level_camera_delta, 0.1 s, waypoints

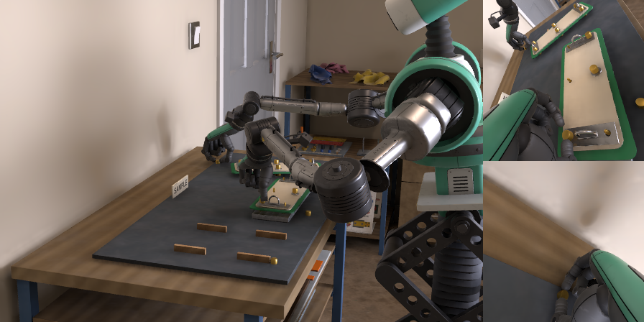R -66 589 2174, 0 100 0, -89 0 46, 5, tips 17 31 107, 18 58 108, 6 44 75, -10 40 66, -21 39 59. L 56 548 1695, 0 100 0, 9 0 -100, 11, tips 18 -27 107, 19 -63 108, 6 -44 68, -10 -42 59, -22 -40 55. Base. Camera 600, 0 26 97, 100 -1 0

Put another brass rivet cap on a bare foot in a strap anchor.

R500500500500500500496t500503499i500496500m500500499r500500500l500500500 L500490500500500500509t499507501i498492500m500501504r500500502l501501504 B500500500
